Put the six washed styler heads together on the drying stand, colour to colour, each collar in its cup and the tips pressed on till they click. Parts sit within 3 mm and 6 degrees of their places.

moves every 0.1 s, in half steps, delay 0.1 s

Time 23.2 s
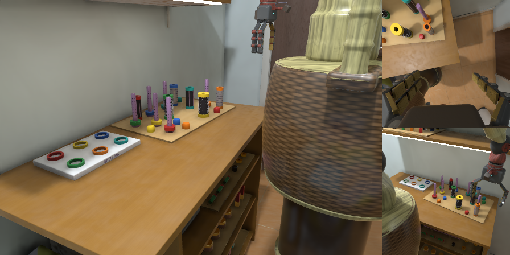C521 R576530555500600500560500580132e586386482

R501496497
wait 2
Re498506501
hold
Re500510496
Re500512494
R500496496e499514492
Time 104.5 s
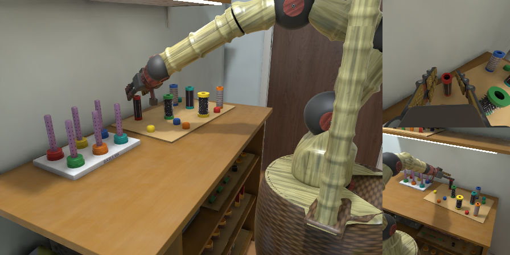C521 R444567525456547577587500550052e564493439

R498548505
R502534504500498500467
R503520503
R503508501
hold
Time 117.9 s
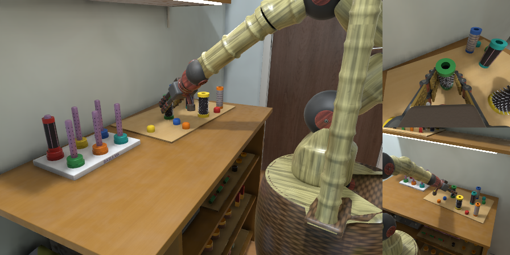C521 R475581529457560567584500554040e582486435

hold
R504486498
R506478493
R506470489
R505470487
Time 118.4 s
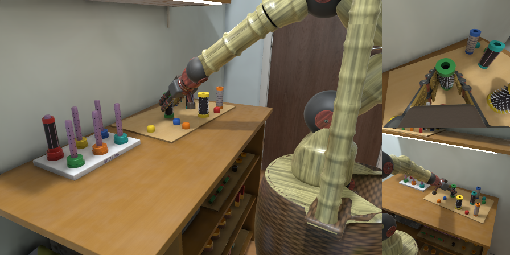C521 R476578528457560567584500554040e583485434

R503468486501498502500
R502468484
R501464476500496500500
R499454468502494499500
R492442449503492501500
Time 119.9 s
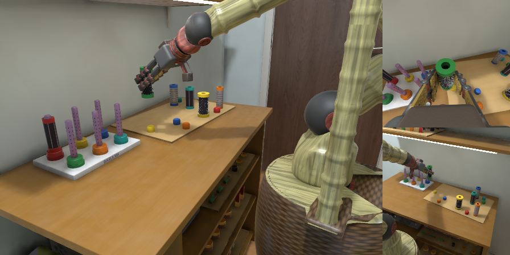C521 R462544478437559551563500578040e603469426

R458470396497474497500
R455472398497476497500
R451472399497476497500
R442476403497476497500
R433480409497478499500
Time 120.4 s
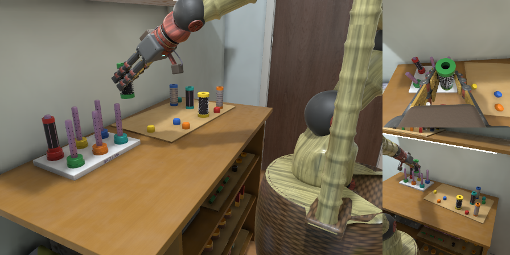C521 R451537451431562536545499589040e600464428

R425484414498480501500
R419486421501482502500
R417490431502484504500
R419494443500486504500
R429496454500490504500
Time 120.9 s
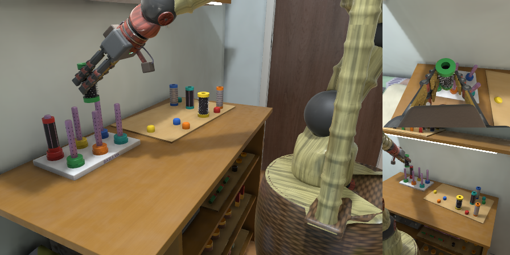C521 R431535431426562525532499595040e583463427

R440496467500492504500
R458496478500494504500
R475498487
R490496496
R497498499
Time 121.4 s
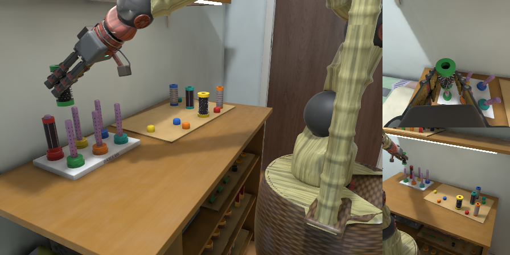C521 R419535425424561521527500596040e572464425

hold
hold
R504504500
R504514500
R504530500
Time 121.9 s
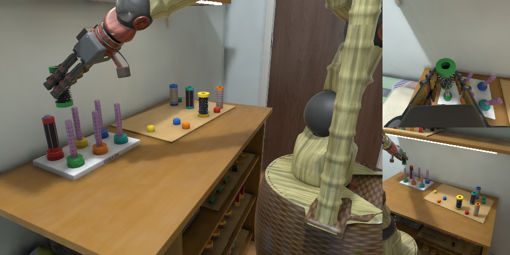C521 R418536425423561521527500596040e571464425

R503538501
R503540501
R503530501
R504522500
R504520500
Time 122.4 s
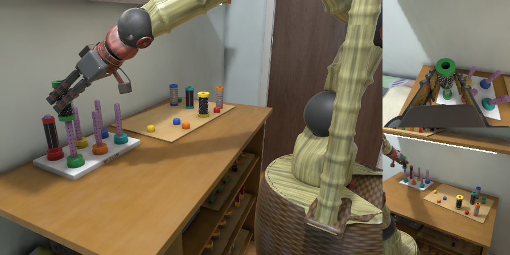C521 R418545425423561521527500596040e569468425

R504528498
R504542500
R503556501e479524496
R503564501e475526497
R503568501
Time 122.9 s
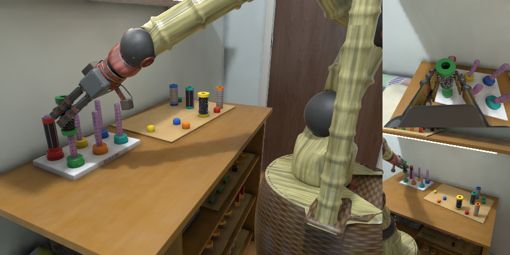C521 R418556425423561521527500596040e567472424

R504560500
R504546500
R504538498
R502528499
R503516501
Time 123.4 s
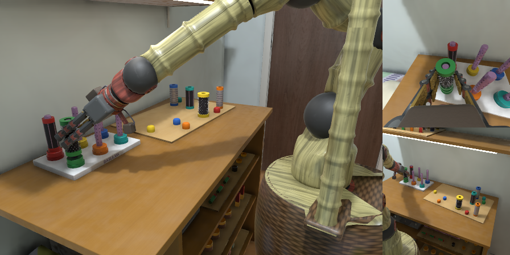C521 R418571425423561521527500596040e563480424

R503504501
hold
hold
R503498501500500500517
hold
hold
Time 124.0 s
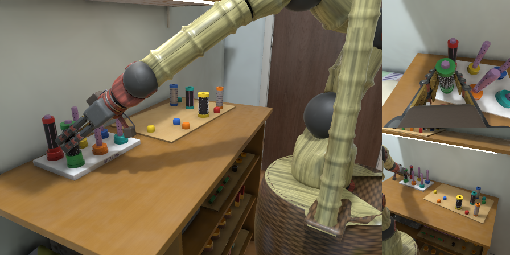C521 R418572425423561521527500596040e563481424

hold
hold
hold
hold
hold
hold
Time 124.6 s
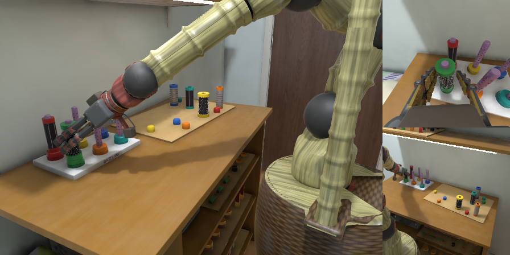C521 R418573425423561521527500596057e563481424

hold
R516490496
R530482494500498500500
R546474491
R556470494501500502513
R565468499
R570464505500502500500
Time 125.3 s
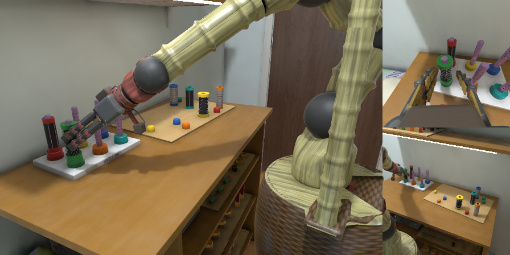C521 R426569423423560521526500597057e571479424

R577458524500508500500
R581456542501514502500
R577458565501522502500
R571464581501526502500
R566470589501530502500
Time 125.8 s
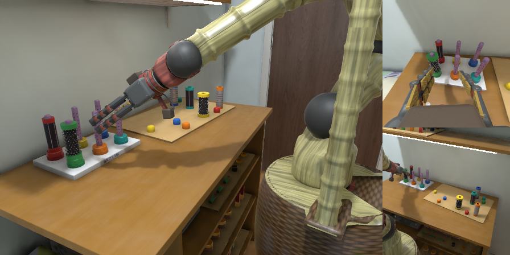C521 R445559431424559527534500594070e591475428

R566474594503532503500
R566476596503534503500
R567480598503534503500e536500498
R568484595503536503500e527498497
R568486595503536503500e522502495
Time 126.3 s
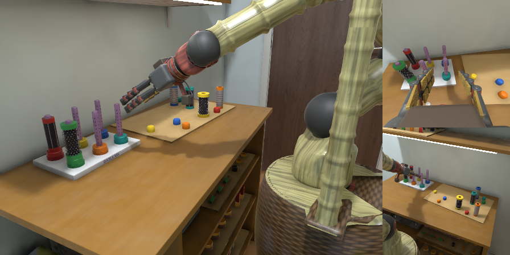C521 R461553454432556547557501582070e605476429

R569488597503538503500
R570492599503538501500
R569492597504538500500
R569496597505538502500
R569498597505540502500
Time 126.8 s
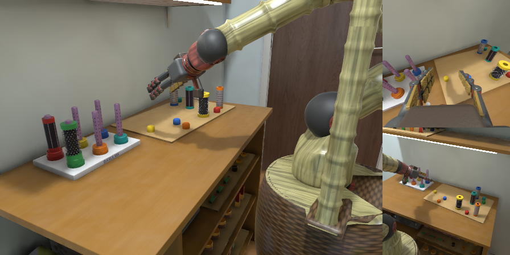C521 R478551478448554567579500561070e611477427

R569502597505540502500
R568504595504540500500
R570506594504538500500
R570508594505538502500
R570512594505538502500
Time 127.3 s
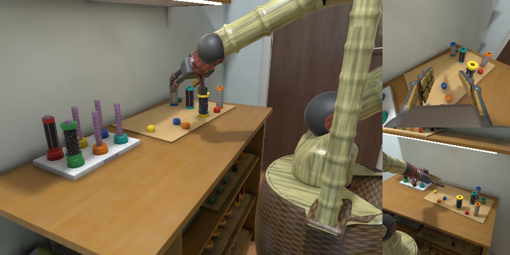C521 R495553502472551582595500532070e608478424

R566514594504536500500
R560516590504534500500
R547516580504528500500
R532512567504520498500
R519510546502512499500
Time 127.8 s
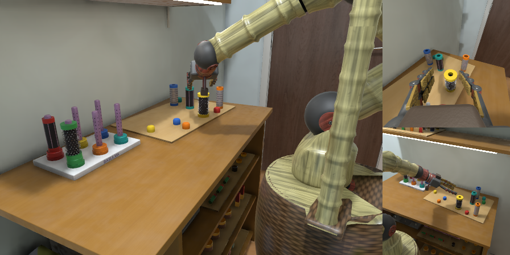C521 R509557525497548588600501503070e597479426

R510506528502508499500
R505500513
R502498506
hold
hold
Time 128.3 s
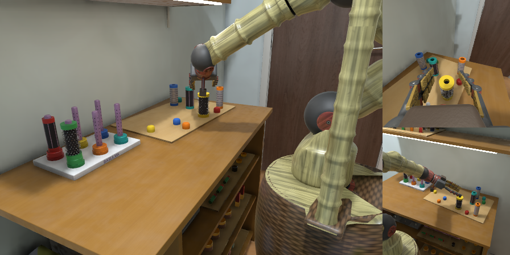C521 R512558532503547588600500497070e593480428

R503510503
R504524505
R503546507
R501560508
R502570510e467516518
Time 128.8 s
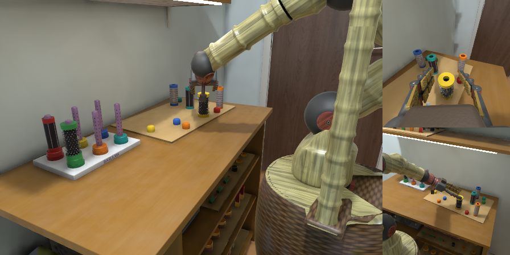C521 R512565533503547588600500497070e590481429

R502566510e465510521
R503554507e470508517
R502538506499500503467
R503522503
R503510503
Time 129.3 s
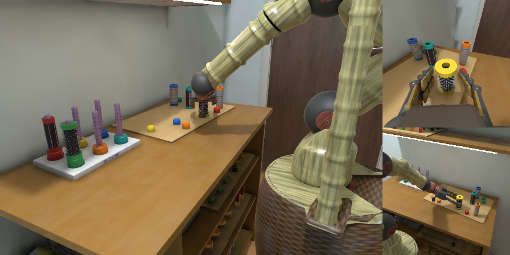C521 R512580535503547588600500497070e583485433

R503502501
hold
hold
hold
hold
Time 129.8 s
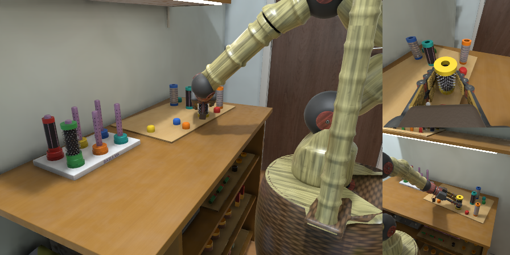C521 R512581535503547588600501497049e582485434

hold
hold
hold
R501490493500498500500
R499482487500496500500
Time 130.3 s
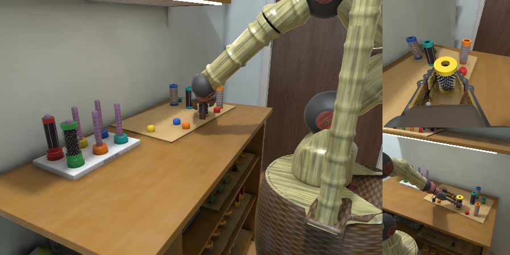C521 R512581535503547588600500497048e582485434

R497476482500496500500
R494474481500496500500
R491474480500496500500
R489476479500494500500
R489476479500494500500
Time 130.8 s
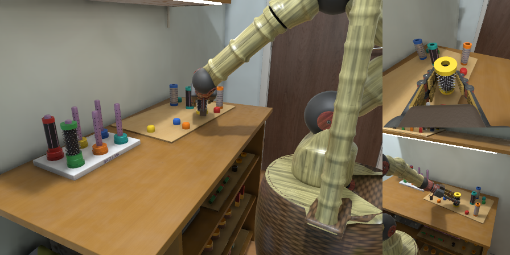C521 R510575530499547588600500501048e586483431

R487474479500492500500
R482468473500490500500
R474460463500488500500
R459446450500482500500
R447438440500476500500
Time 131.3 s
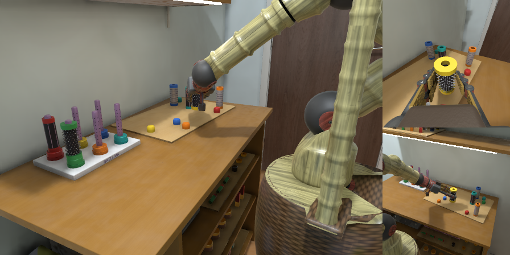C521 R504568523491547588600500510048e591481429

R436434436500474500500
R432436435500474500500
R427438440500472500500
R423442441501470502500
R419444443501470502500
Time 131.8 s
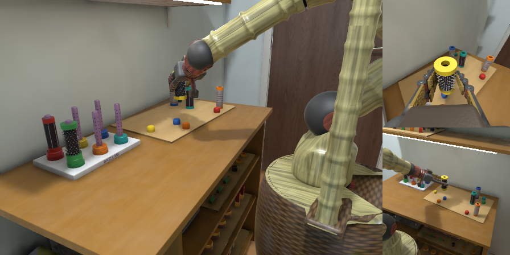C521 R487552506472546584595499532048e598476427

R417444442501470502500
R415446442500470500500
R413450443500468500500
R412452446501468502500
R411454444499468503500
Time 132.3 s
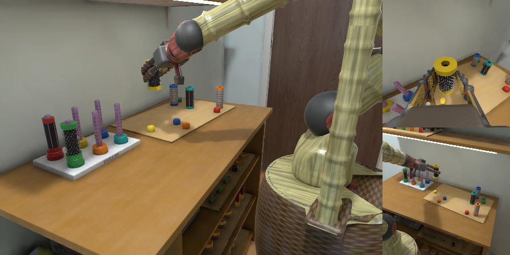C521 R465540491451546574583499556048e596473427

R411462444498468501500
R408468441498468501500
R407478439500468500500
R406486437500468500500
R406494437500470500500
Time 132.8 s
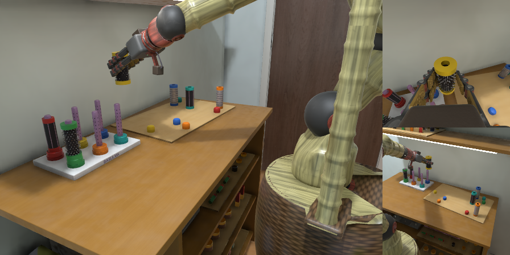C521 R441532476433547558566499576048e588470428

R408500437498472501500
R411504438498474501500
R416506440501478502500
R430508447501482502500
R444508459501484502500
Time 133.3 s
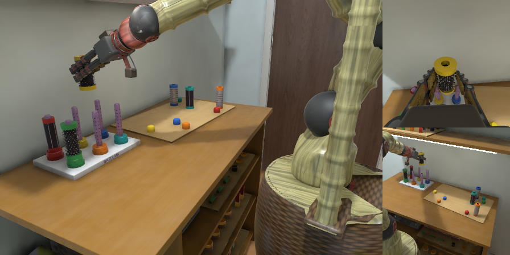C521 R418533461423547543548499588048e573470429

R462502472
R477500486498494501500
R491498493
hold
hold
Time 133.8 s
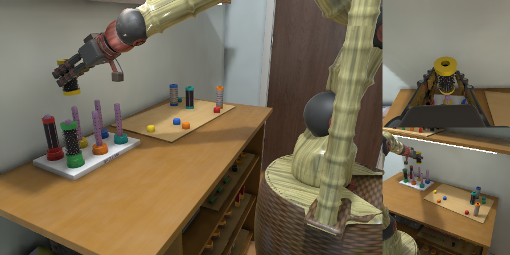C521 R410535455420547538543499591048e566471428

hold
R503506501
R501516502
R501532502e485512500
R503540501e483514501
R504540500
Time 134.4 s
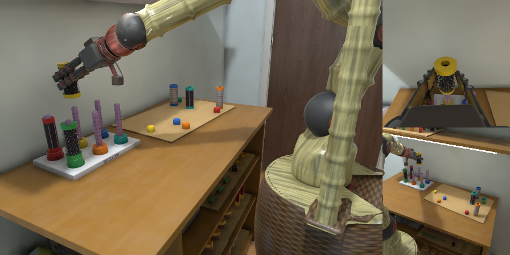C521 R410538455420547538543500590048e565473428

R504530500
R504520500
R504520500
R503528501
R502540499
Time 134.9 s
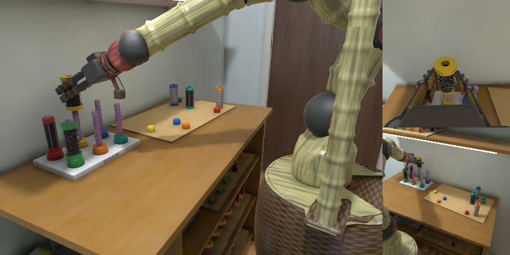C521 R410547455420547538543499590048e563477428

R502556499
R503566501
R504568500
R504560500
R504548500
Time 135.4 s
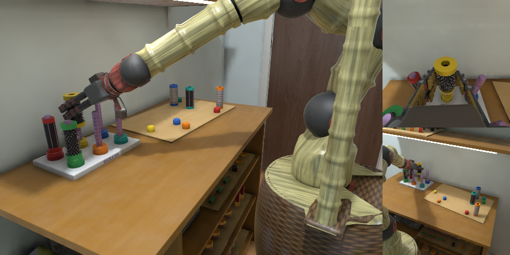C521 R410562455420547538543500590048e560486428

R503538501
R503526501e487518499
R503516501e488508498
Re491502499
R504500500
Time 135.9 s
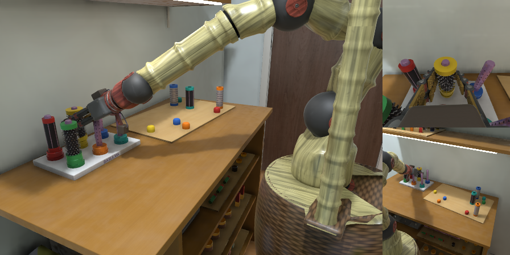C521 R410572455420547538543500590048e559492428

hold
hold
R502498499502500499516
hold
hold
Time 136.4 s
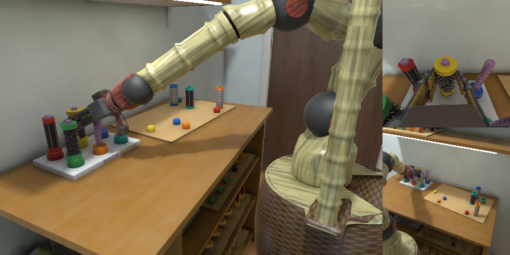C521 R410572455420547538543499590048e558492428

hold
hold
hold
hold
hold
